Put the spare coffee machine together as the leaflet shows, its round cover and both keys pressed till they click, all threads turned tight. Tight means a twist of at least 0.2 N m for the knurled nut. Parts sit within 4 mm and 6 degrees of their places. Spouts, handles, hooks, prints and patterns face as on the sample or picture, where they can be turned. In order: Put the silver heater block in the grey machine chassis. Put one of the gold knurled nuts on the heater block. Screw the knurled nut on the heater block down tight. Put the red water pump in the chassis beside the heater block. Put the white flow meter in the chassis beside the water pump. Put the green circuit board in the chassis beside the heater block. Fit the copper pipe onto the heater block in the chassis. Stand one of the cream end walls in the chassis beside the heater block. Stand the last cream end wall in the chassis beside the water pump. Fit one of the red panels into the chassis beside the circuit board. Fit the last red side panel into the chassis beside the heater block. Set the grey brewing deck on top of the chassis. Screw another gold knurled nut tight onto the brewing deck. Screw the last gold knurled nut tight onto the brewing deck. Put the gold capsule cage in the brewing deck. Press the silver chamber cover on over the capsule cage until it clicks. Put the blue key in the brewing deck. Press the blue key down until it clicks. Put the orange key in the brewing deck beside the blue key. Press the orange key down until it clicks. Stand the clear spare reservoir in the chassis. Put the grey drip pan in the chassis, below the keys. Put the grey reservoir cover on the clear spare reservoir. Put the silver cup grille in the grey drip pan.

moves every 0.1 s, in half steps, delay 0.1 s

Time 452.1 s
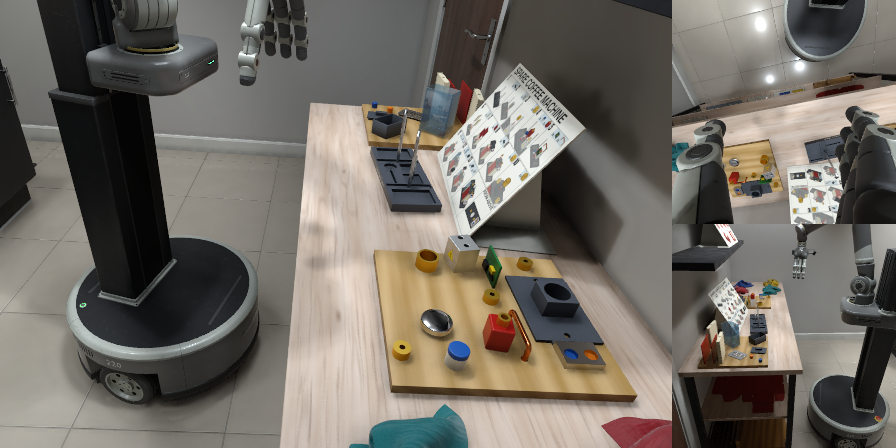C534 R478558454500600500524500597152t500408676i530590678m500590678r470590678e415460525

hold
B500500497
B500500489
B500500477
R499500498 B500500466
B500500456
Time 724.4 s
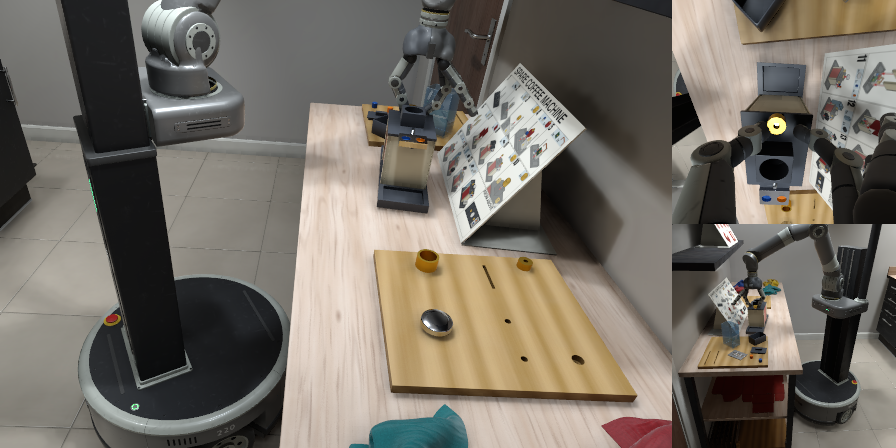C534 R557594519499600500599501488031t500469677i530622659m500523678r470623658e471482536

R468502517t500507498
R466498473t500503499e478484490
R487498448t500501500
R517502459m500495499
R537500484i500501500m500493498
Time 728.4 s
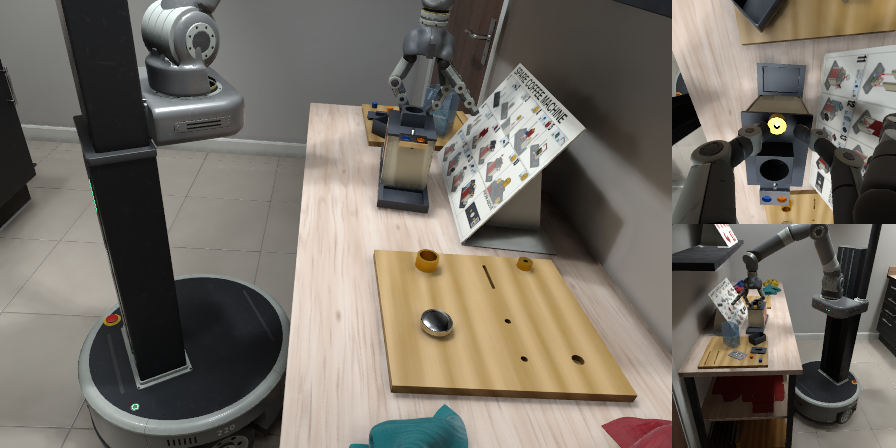C534 R558594519499600500599501488031t500469677i530624657m500523678r470625657e471483537

R468500517t500507499
R466498476t500503499
R485498449t500501500e497492484
R516502457
R537502484t500499500m500494498
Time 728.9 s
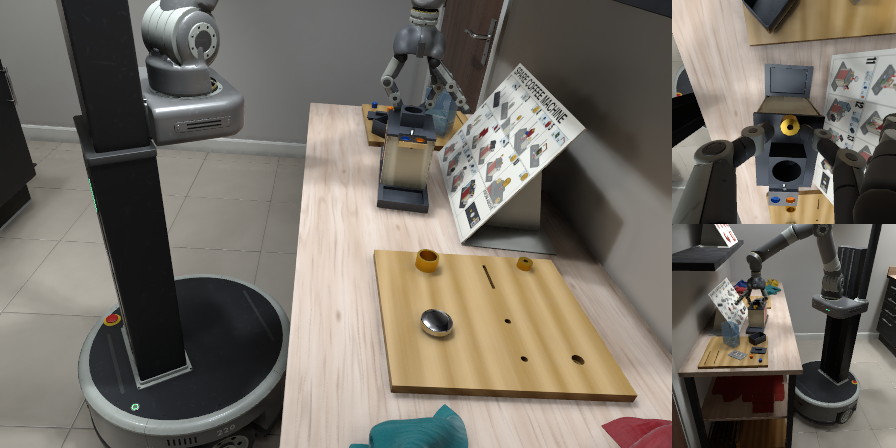C534 R553594517500600500599500488029t500475676i530624657m500527679r470625657e466480536

R532500525
R513500552m500499500
R488502547t500505499
R468502517t500507499m500501501
R466498473
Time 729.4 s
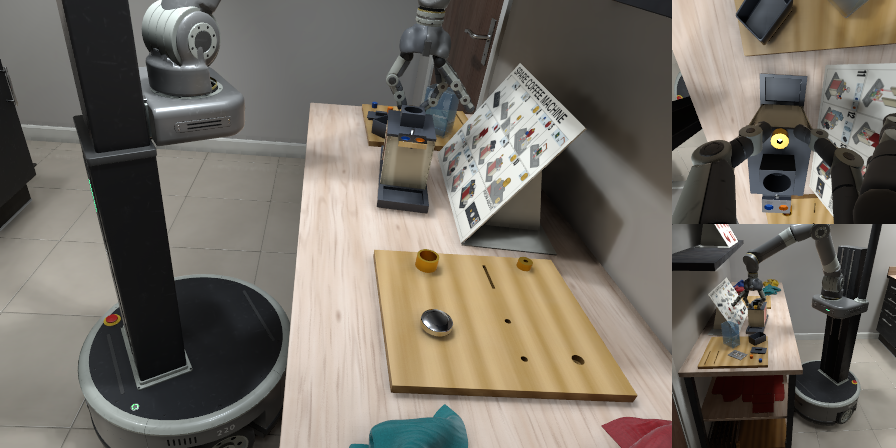C534 R556595524500600500599500488028t500472676i530624657m500523678r470625657e469483539

R485498452t500501500
R506502474m500495499
R518500508m500493498
R514500517m500497499
hold
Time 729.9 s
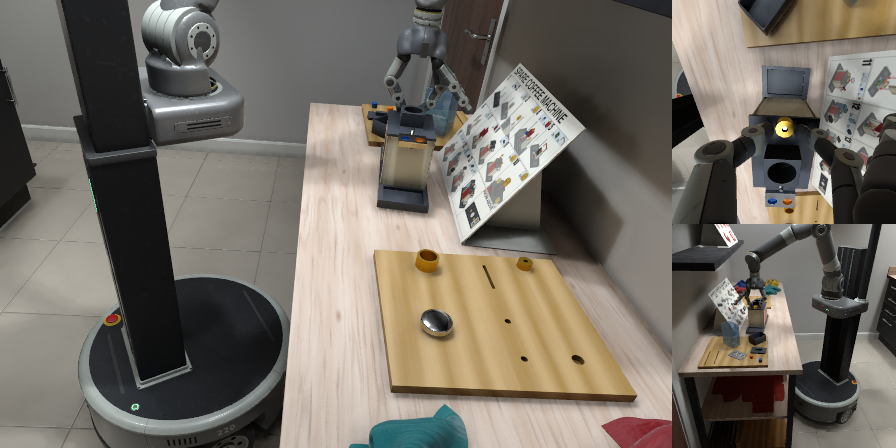C534 R555594520500600500599500488026t500474676i530624657m500524678r470625657e468481536

R502500499m500501500
hold
hold
hold
hold
hold
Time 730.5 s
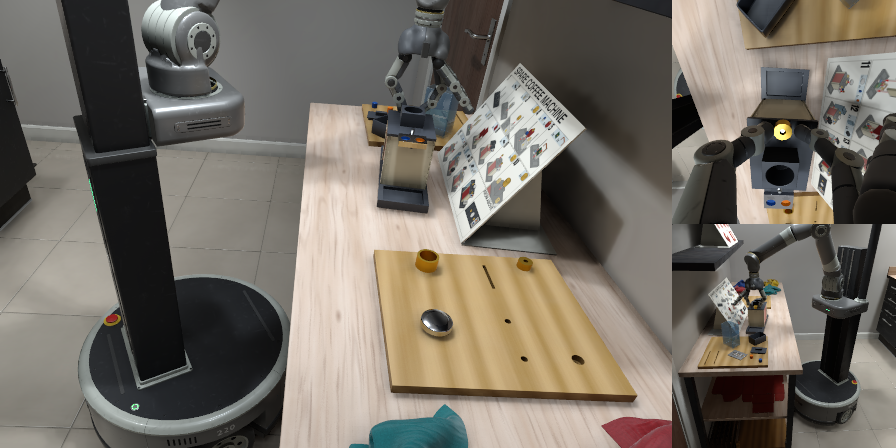C534 R555594520500600500599500488027t500474676i530624657m500524678r470625657e468482537

hold
R508498482
R517498474
R518500506
R510500542e497510524
R485502547t500507498
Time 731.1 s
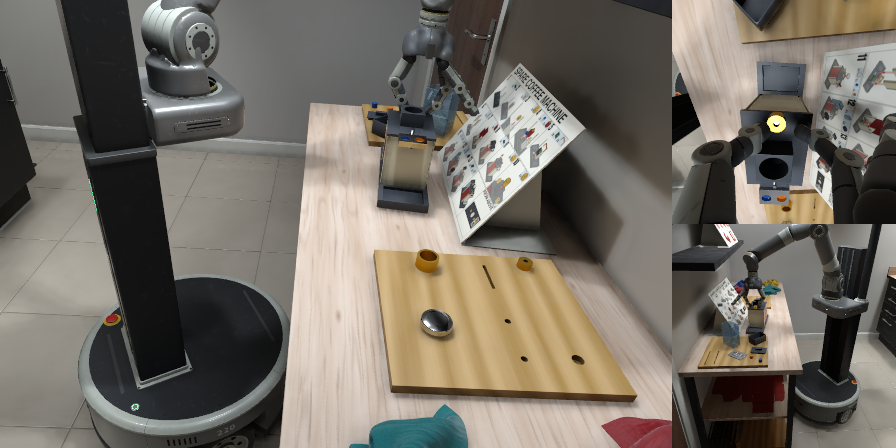C534 R557594518499600500599501488032t500469677i530624657m500524678r470625657e471482536

R467502520t500508498
R468498475t500504499
R485498449t500501500
R516502457t500499500m500495499
R537502484m500493498
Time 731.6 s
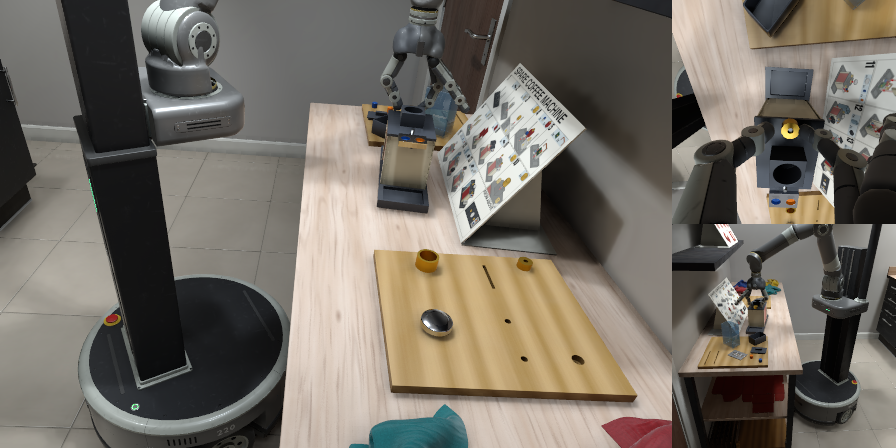C534 R553594518500600500599500488031t500475676i530624657m500529679r470625657e466480536

R532500525m500497499
R513500552m500499500
R485500547t500505499
R468502517t500507499
R468500475
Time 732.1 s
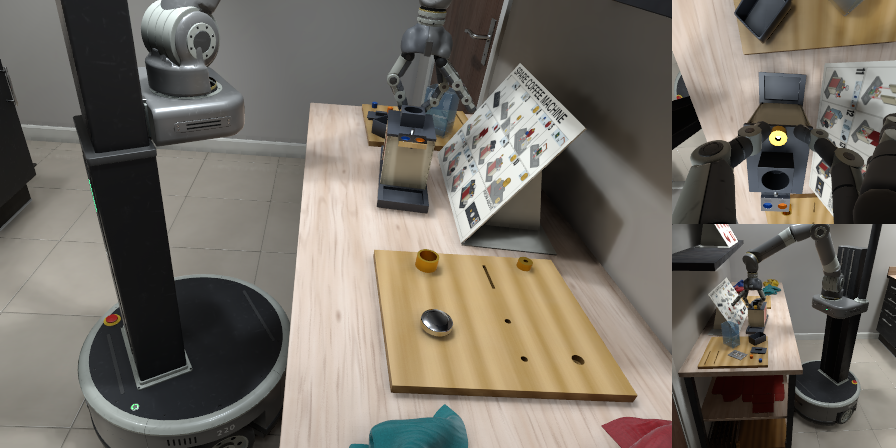C534 R556594524500600500599500489029t500471676i530624657m500524678r470625657e469482538

R485498449t500501500
R515502456
R537500484m500493498
R534500527m500498499e522520523
R513500549e501514528
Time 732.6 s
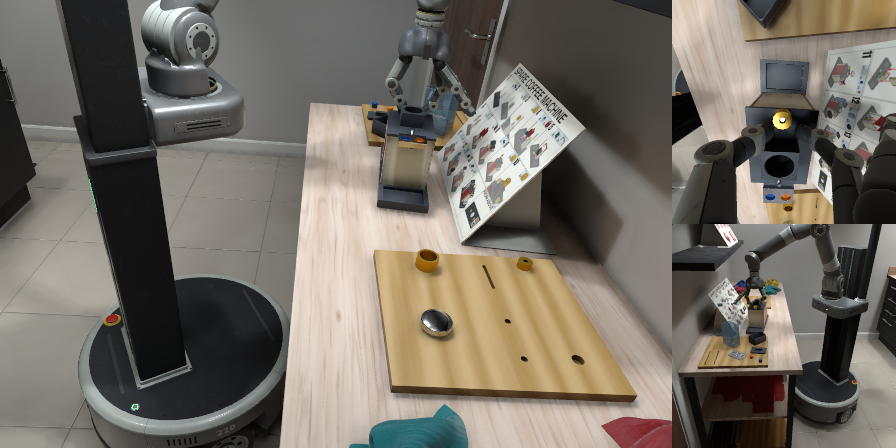C534 R556594516500600500599500488027t500474676i530624657m500524678r470625657e470482536

R487502546t500505499
R466502519t500507498
R466498476t500503499
R485498449
R516502454m500495499
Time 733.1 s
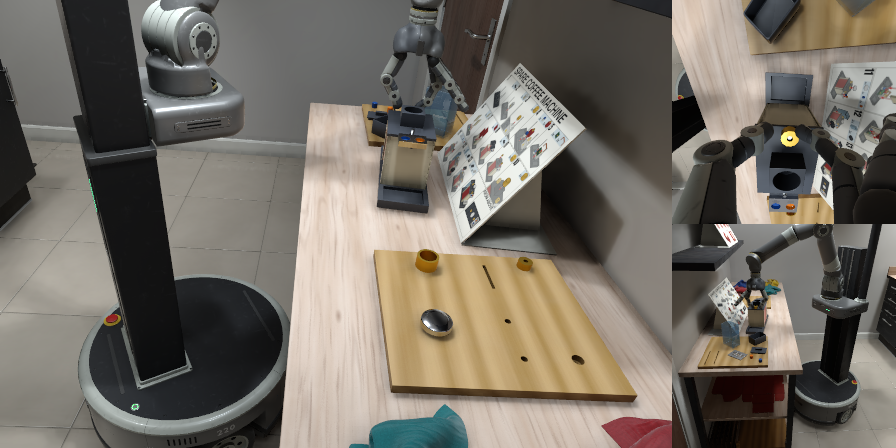C534 R553594522500600500599500489031t500474676i530624657m500529679r470625657e466480537

R537500484m500493498
R532500525m500498500
R512500550
R487502546
R468502517t500506499
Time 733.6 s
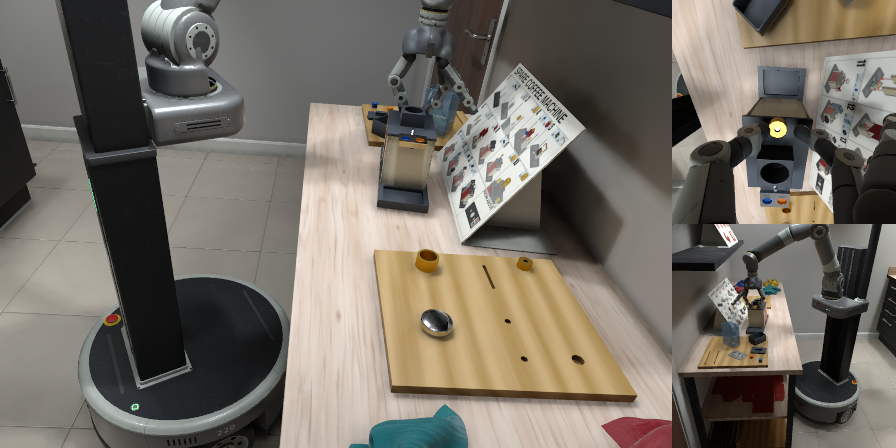C534 R557594521499600500599501488032t500469677i530624657m500524678r470625657e470483538

R468498475
R485498449t500501500
R515502456
R537500484m500493498e533520511
R534500524m500498499
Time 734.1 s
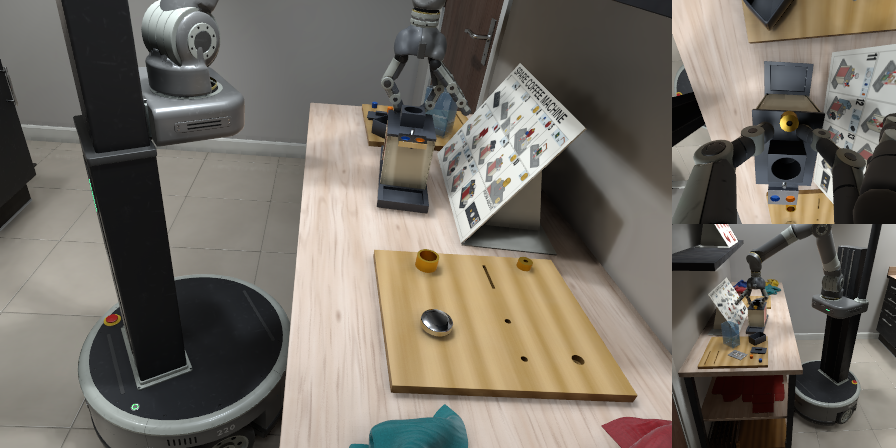C534 R554594516500600500599500488028t500474676i530624657m500526679r470625657e468480535

R513502549
R485502547
R467502520t500507498
R468500475t500503499
R487498448t500501500
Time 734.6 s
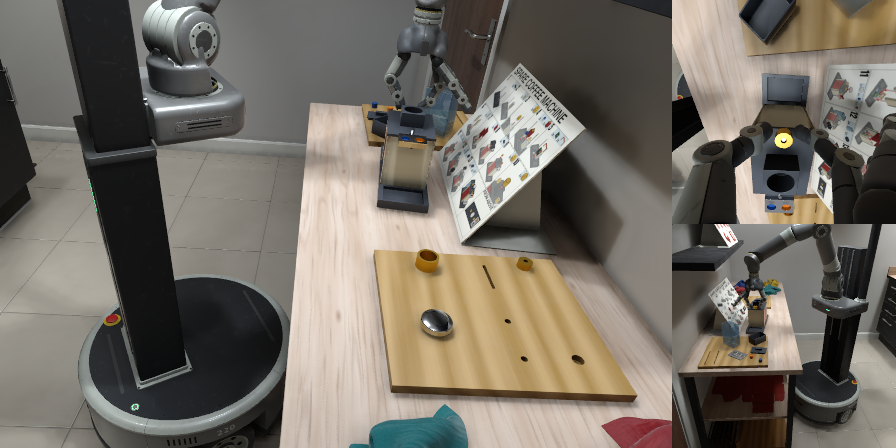C534 R554594524500600500599500488027t500473676i530624657m500524678r470625657e467481538

R515502456m500495499
R537500484m500493499
R532500525m500498500
R512500550
R487502546t500505499
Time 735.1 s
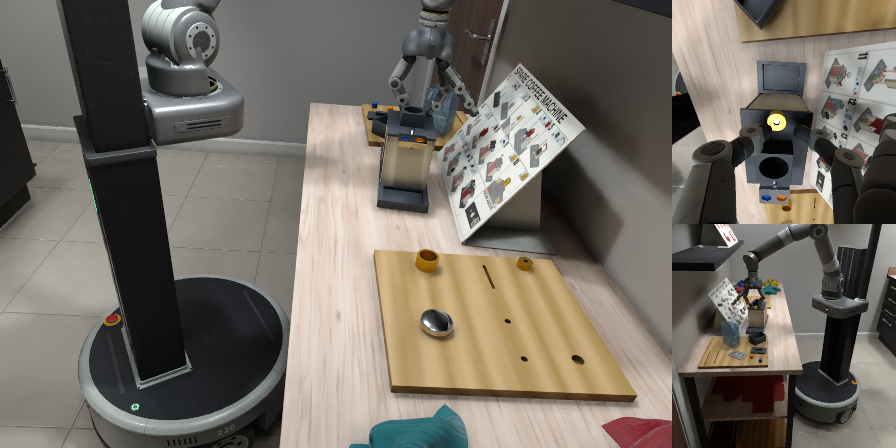C534 R557594518499600500599501488031t500469677i530624657m500523678r470625657e471483537

R468502517t500507498
R468498475t500503499e477484491
R485498449
R516502457
R537502484m500493498
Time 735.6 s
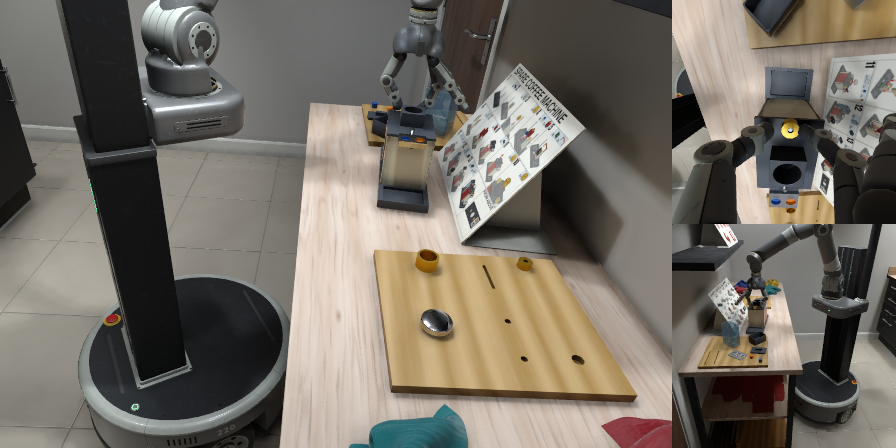C534 R553594518500600500599500489032t500474676i530624657m500529679r470625657e466480536

R532500525m500498499
R512500550
R487502549
R468502517t500506499
R468498475
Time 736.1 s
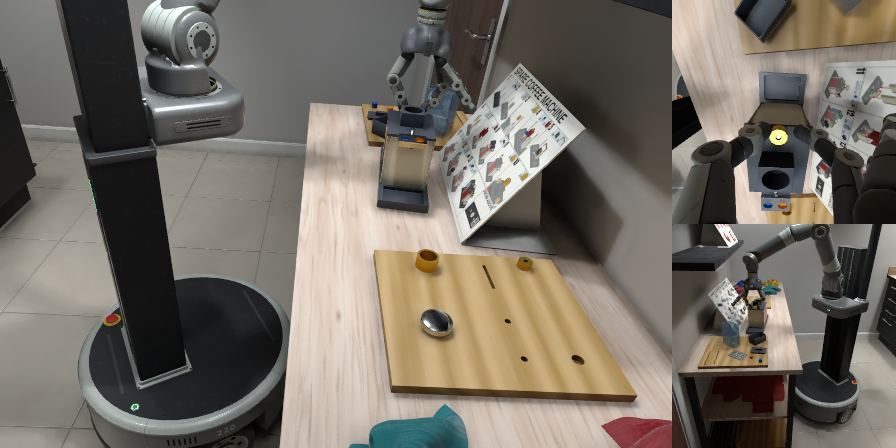C534 R556595524500600500599500489028t500472676i530624657m500523678r470625657e469483539

R485498449t500501500
R515502456m500495499
R537500484m500493499
R534500524m500498500
R513502549e499514527
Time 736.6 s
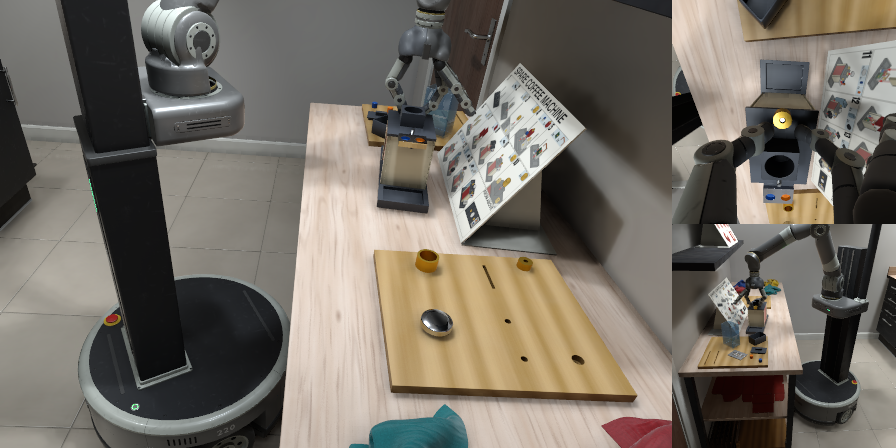C534 R556594516500600500599500488027t500474676i530624657m500524678r470625657e470482536

R485502547
R467502520t500507498
R468498475t500503499
R484498451
R505502469
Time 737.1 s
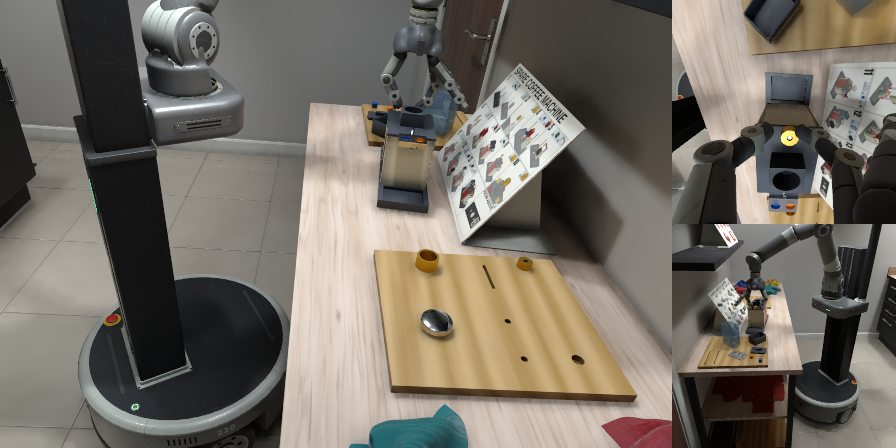C534 R553594522500600500599500489031t500474676i530624657m500529679r470625657e466481537

R519502507m500493498
R516500518m500495498
R507500508m500499499
Rm500501500
hold
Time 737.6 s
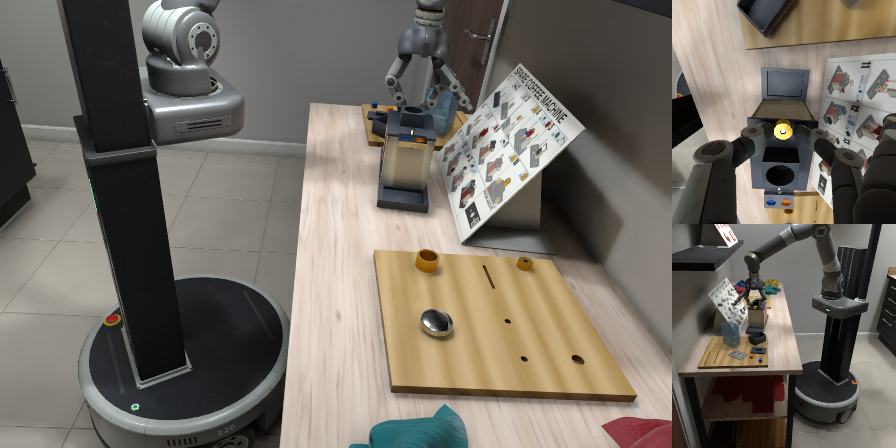C534 R555594520500600500599500488025t500474676i530624657m500522677r470625657e468482537

Rm500501501
hold
hold
hold
R510500484
R517500474
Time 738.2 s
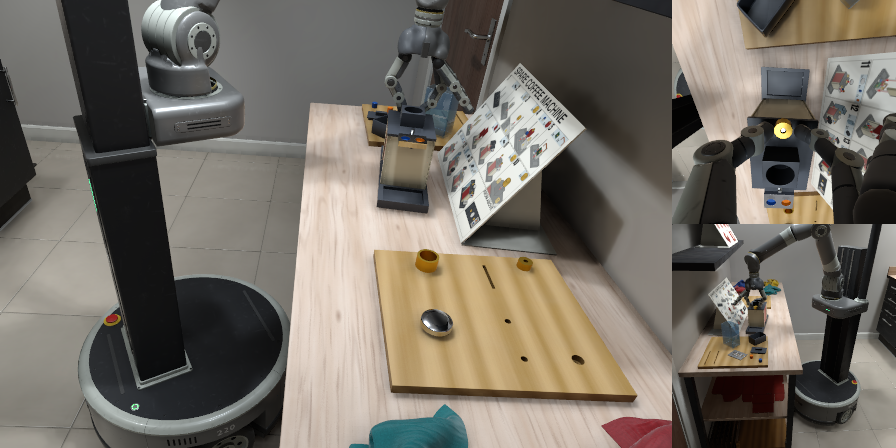C534 R555594520500600500599500488027t500474676i530624657m500524678r470625657e468482537

R520500504t500501500
R511500543
R487502546t500506499
R467502520t500508499
R468500475t500503499
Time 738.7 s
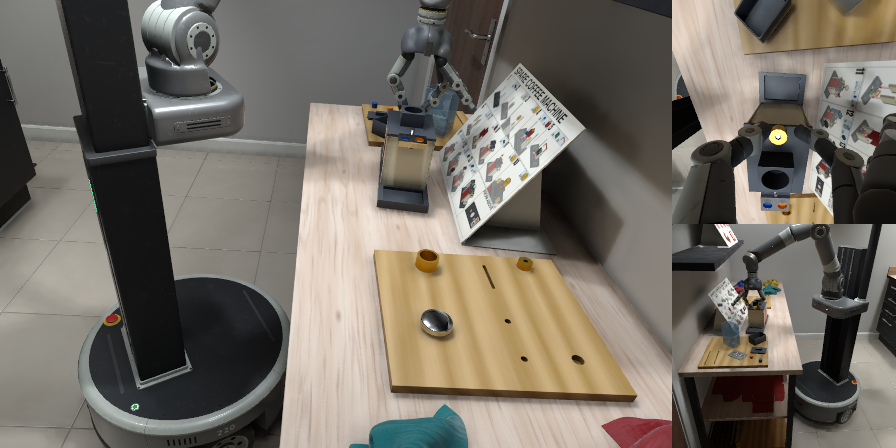C534 R556594524500600500599500489029t500472676i530624657m500524678r470625657e469482538

R485498449e498492486
R515502456
R537500484t500499500m500493498
R534500524m500498499
R513500549m500499500
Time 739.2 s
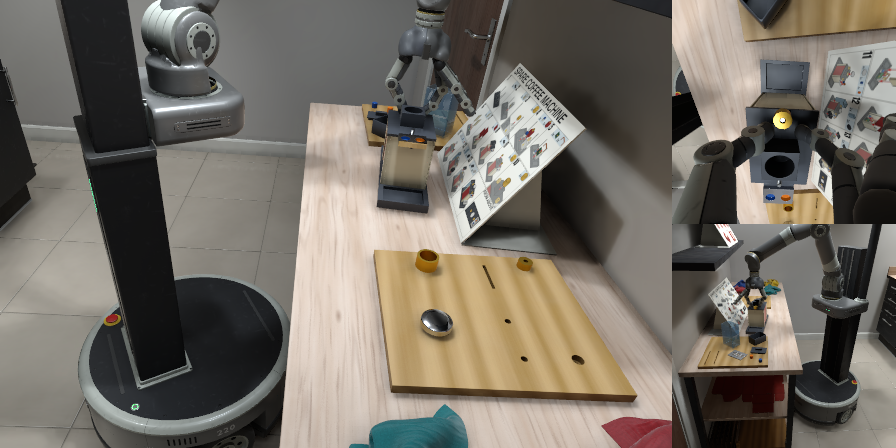C534 R556594516500600500599500488027t500474676i530624657m500524678r470625657e470482537

R486502551t500505499
R467504526t500507499
R468500475
R485498446t500501500
R515502456
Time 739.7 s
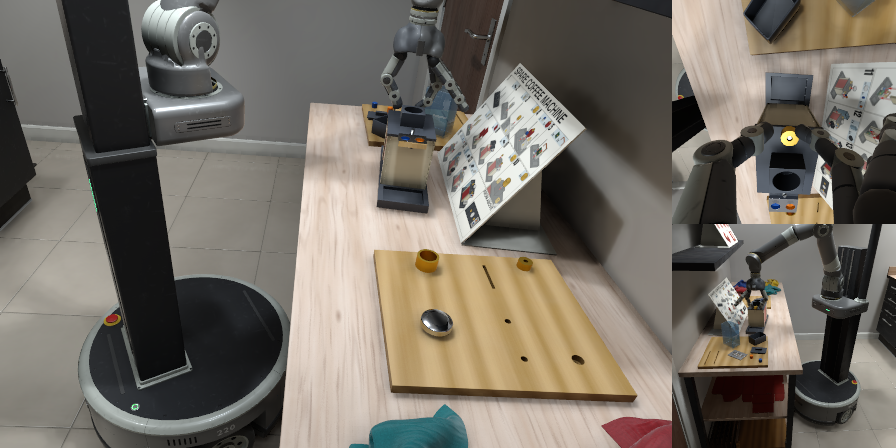C534 R553594522500600500599500489031t500474676i530624657m500529679r470625657e466480537

R537500484m500494498
R534500524m500498499
R515500551
R487500549
R466502522t500507498e466486506
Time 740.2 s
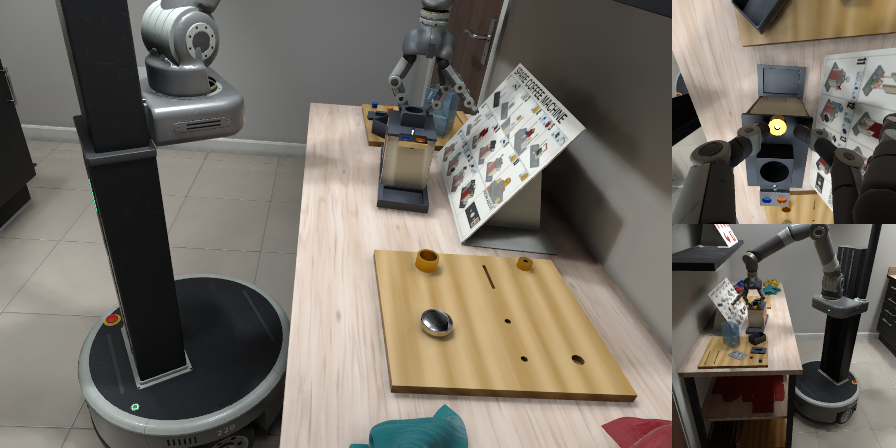C534 R557594521499600500599501488032t500468677i530624657m500523678r470625657e470483538

R466500476t500503499
R485498449
R516502454m500495499
R537502484m500493499
R532500525m500498500
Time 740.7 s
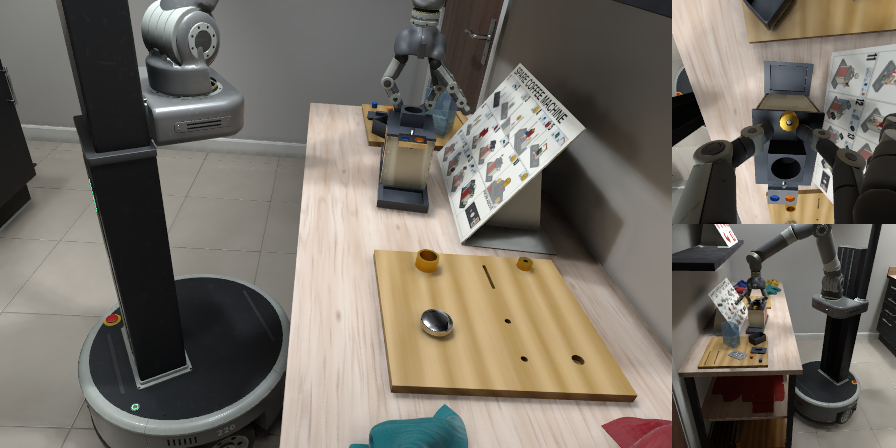C534 R554594516500600500599500488028t500474676i530624657m500525678r470625657e468481536

R512500550
R487500549m500501500
R469502522t500507499
R468498475t500503500
R484498451502498499500t500501500
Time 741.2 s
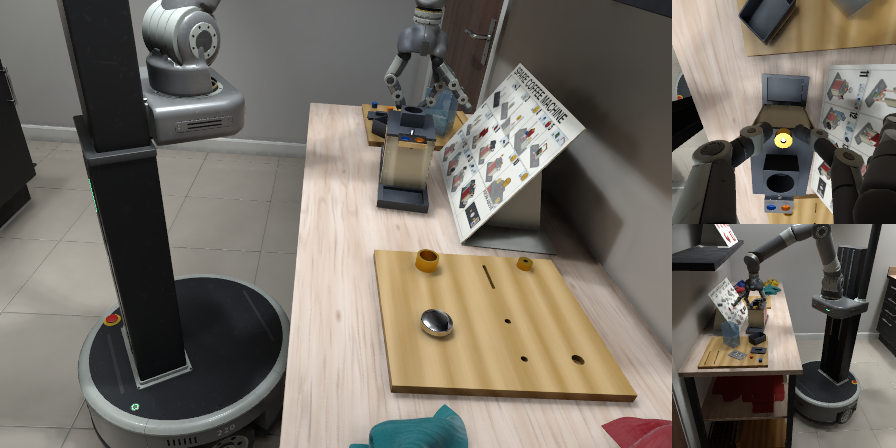C534 R554595524500600500599500488027t500473676i530624657m500524678r470625657e467481538

R505502472499488496500m500495499
R518502508498474491500m500493498
R516502518499466493500m500496499
R505502506500466497500m500499500
R503502497500466500500e502498490
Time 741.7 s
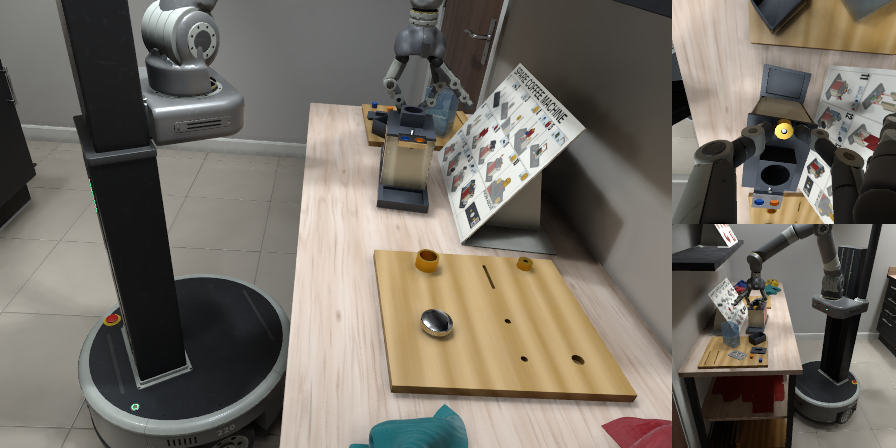C534 R555595520505600500600495506026t500474676i530624657m500523678r470625657e466479534

R502504499500466500500
R500504503500468500500t500499500
R499504498500470500500
R500504497500480500500
hold
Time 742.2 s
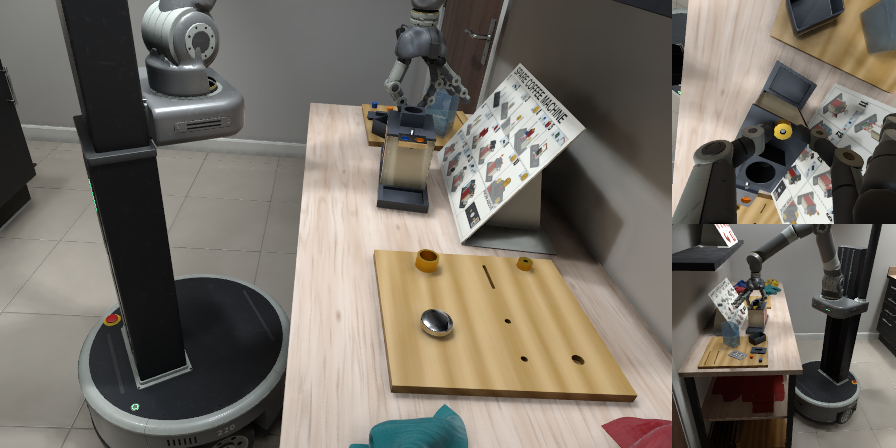C534 R555595520504600502593496537026t500475675i530624657m500524678r470625657e466478531

Rt500499501
hold
hold
Rt500498501
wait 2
Rt500504501m500495500
Rt500504500
Rt500499500m500495500
Rt500501500m500499500
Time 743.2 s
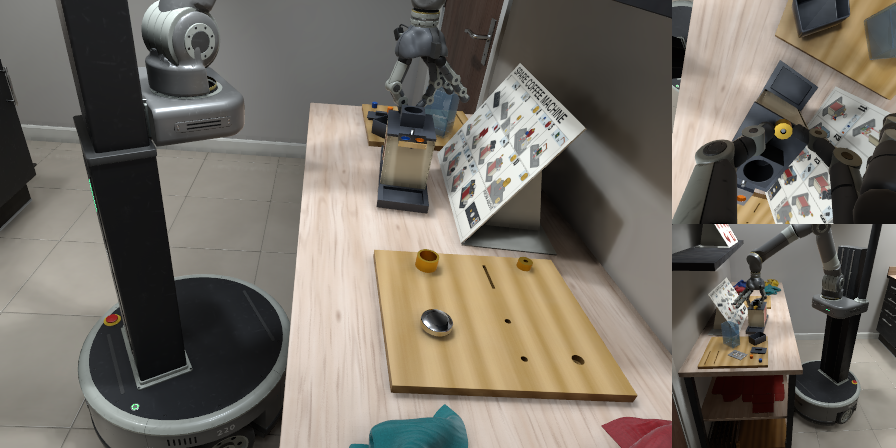C534 R555594520504600502592496539022t500476676i530624657m500521678r470625657e467478530

Rt500514495i500497503m500480492r500496503
Rt500528488i500494505m500462479r500493506
Rt500536481i500493506m500450467r500493506
Ri500492506m500451468r500492506
Rt500534482i500492506r500492506
Ri500492506r500492506
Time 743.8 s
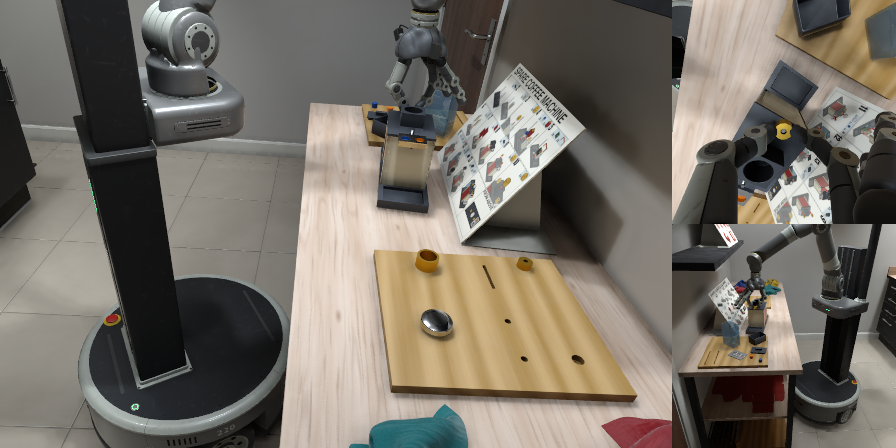C534 R555595520504600501592496540017t500479675i530618663m500518677r470617663e467478530

Rt500533483i500492505r500492505
Ri500492505r500492505
Ri500492505r500492505
Ri500492505r500492505
Ri500493504r500492504
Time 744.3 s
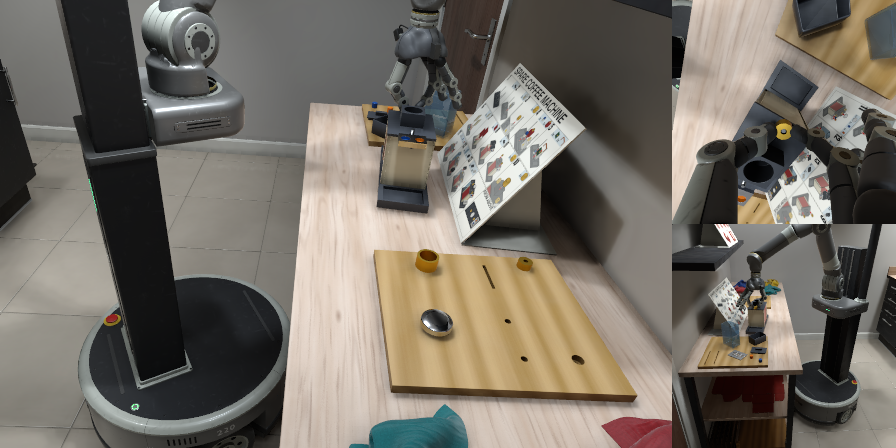C534 R555595520504600502592496540017t500479675i530606671m500518677r470605671e467478530

R503502500502508499500
R503502500502520499500
R503502500500528500500i500498501r500496501
R503502500500532500500
R501502502500532500500
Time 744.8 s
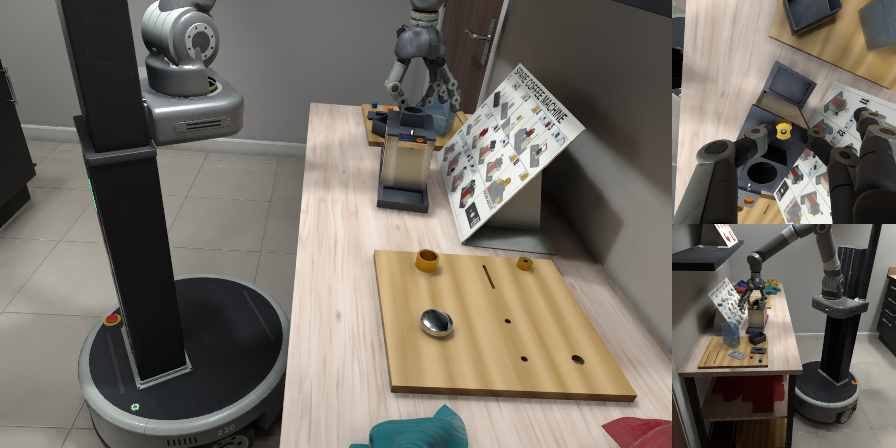C534 R555595520504600501596496528017t500479675i530599675m500518677r470597675e466478531

R501502502500532500500
R503502500500534500500e498508523
R503502500500534500500
R503502500499534498500
R503502500500534500500
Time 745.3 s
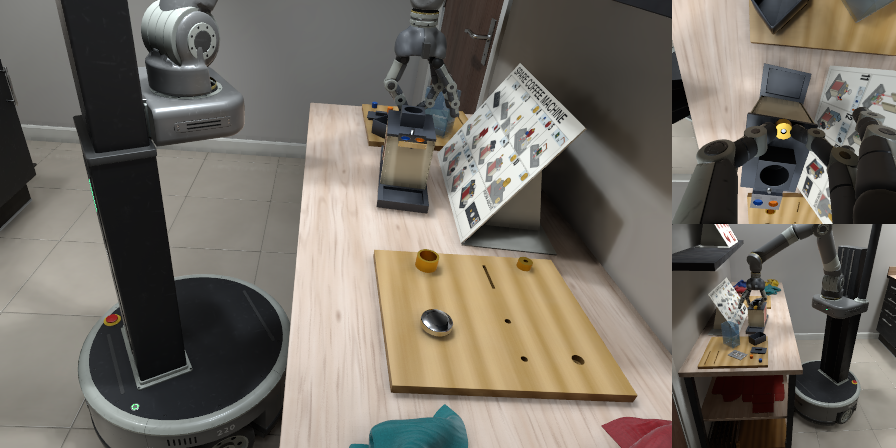C534 R555595520504600500600496500017t500479675i530598675m500519677r470594676e466480536

R503502500500526500500
hold
hold
R503502500502520499500
R503502500502532499500
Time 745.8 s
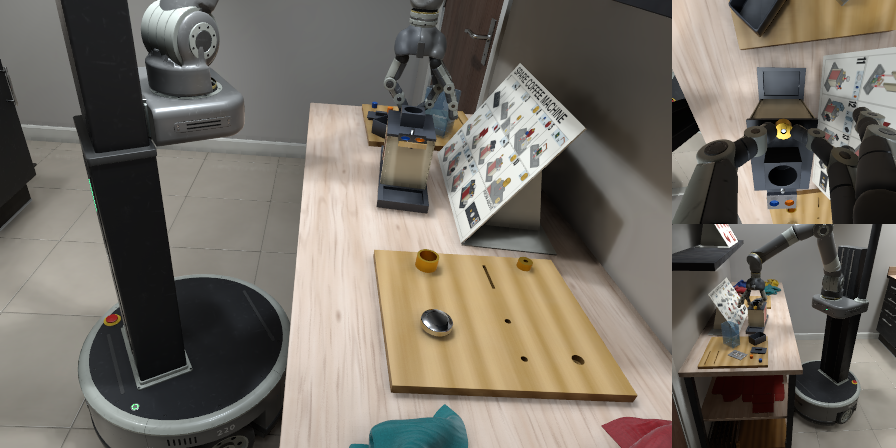C534 R555595520504600499599496484017t500479675i530598675m500519677r470594676e466481538

R503502500500524500500
hold
hold
R503502500500518500500
R503502500500528500500
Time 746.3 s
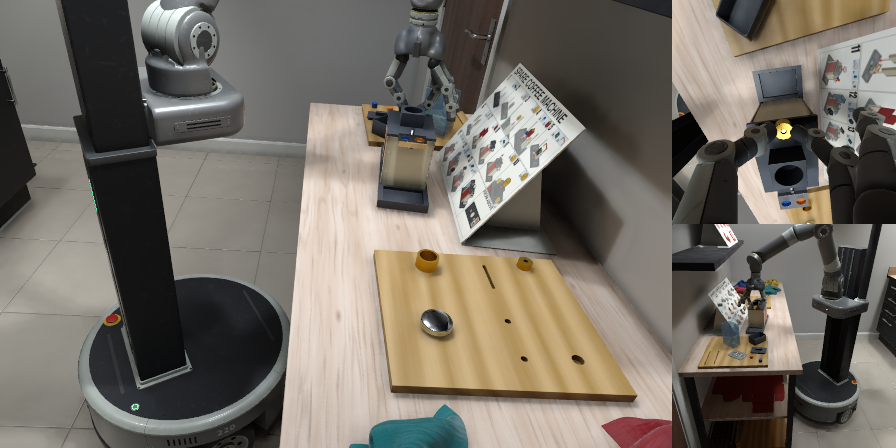C534 R555595520504600499596496471017t500479675i530598675m500519677r470594676e466482540

R503502500499522498500
hold
hold
R500500500500500500500
hold
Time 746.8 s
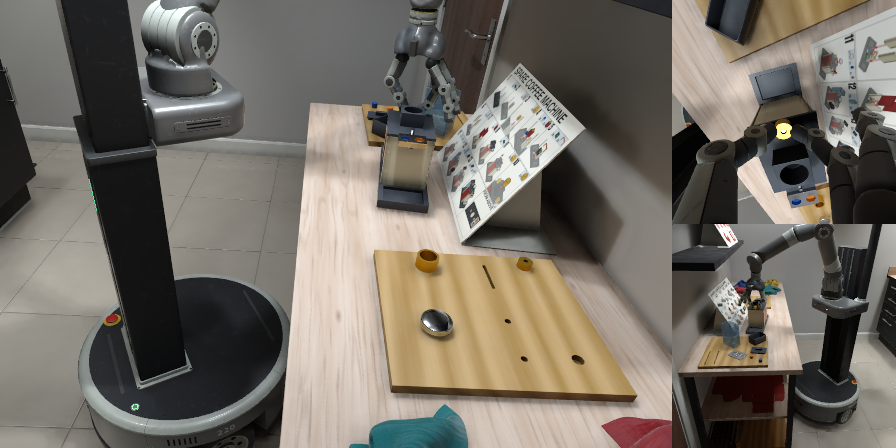C534 R555595520504600498591495460017t500479675i530598675m500519677r470594676e465483542

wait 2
Rt500529487m500456474
Rt500512496m500480492
Rt500499500m500500501
Rt500498500m500502500
Rt500497500m500502500
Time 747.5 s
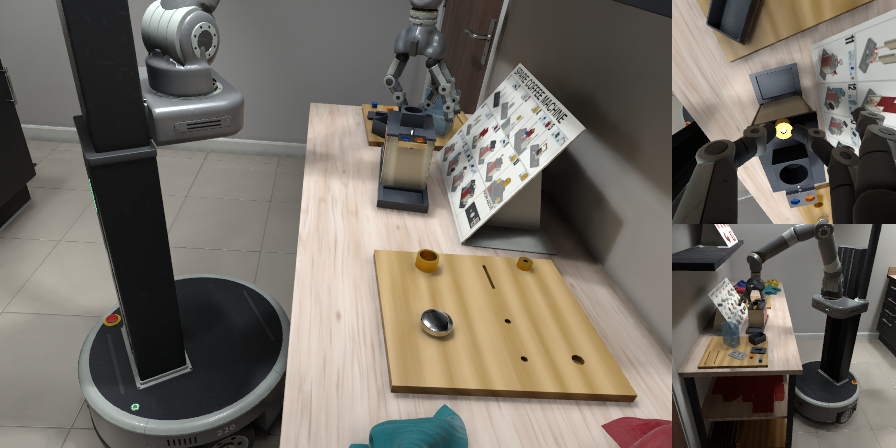C534 R555595520504600498592495460020t500477675i530598675m500520678r470594676e465482542

Rt500497499m500503499
Rt500495500i500511494m500505500r500512494
Rt500494501i500516490m500506500r500517491
Rt500494501i500516490m500504500r500522488
Rt500495501i500513491r500515490
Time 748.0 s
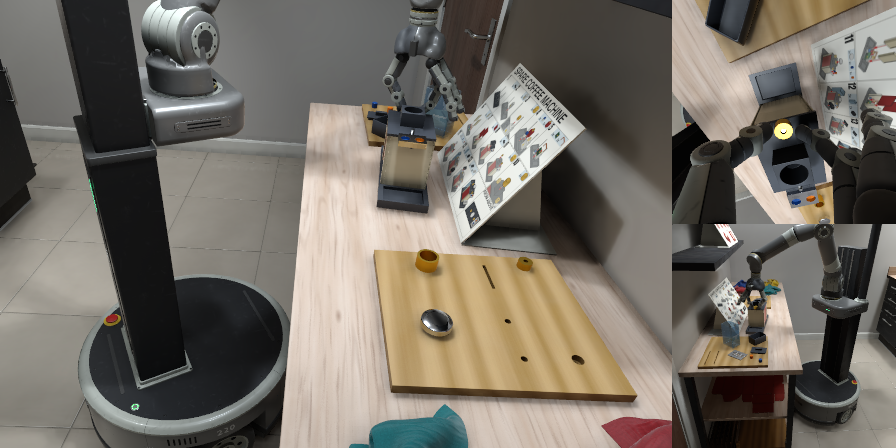C534 R555595520504600498591495460031t500472675i530609669m500526678r470606670e465482542

Rt500495501i500512490r500513490
R500498500500502500500i500509492
R502492499500504500500t500496501r500510491
R502486499t500500501
R500484500t500503500
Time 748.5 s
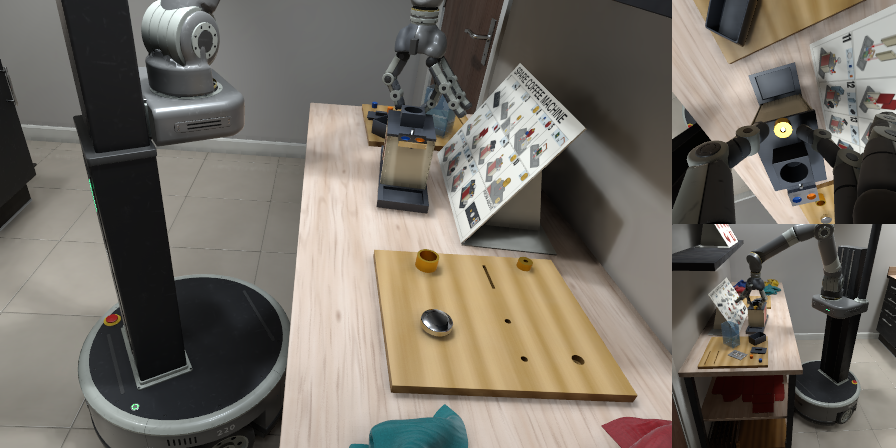C534 R555593520504600498591495458037t500467676i530619662m500527678r470619662e465482542

R500490500i500505496r500505496
Rr500504496
Rr500503497
Ri500504496r500501499
hold
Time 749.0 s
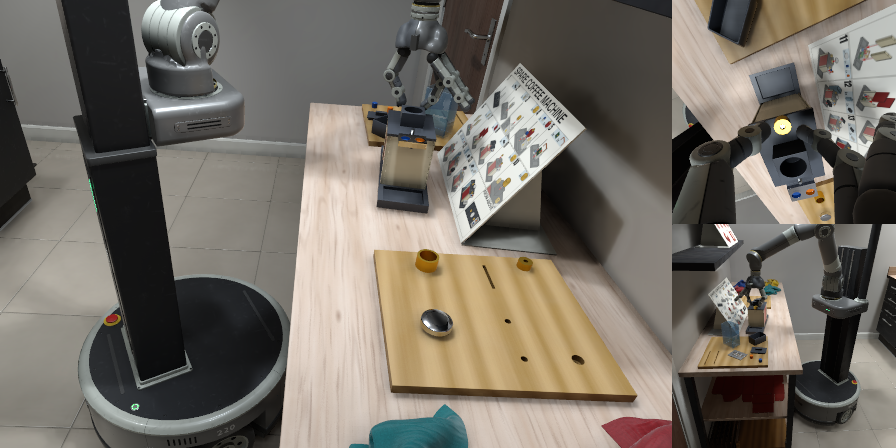C534 R555592520504600498591495458034t500470676i530622659m500527678r470625656e464482541

hold
Ri500504496
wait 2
R500482500t500493500m500507500
R499462498t500488500m500513500
R495436491
